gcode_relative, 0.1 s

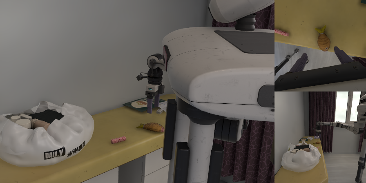R 772 204 123, -1 0 -100, 94 -35 -1, 90. Camera -760 273 687, 95 1 -30, 2 -100 4

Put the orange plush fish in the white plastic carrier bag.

G91 G1 X4.5 Y-1.0 Z-10.6
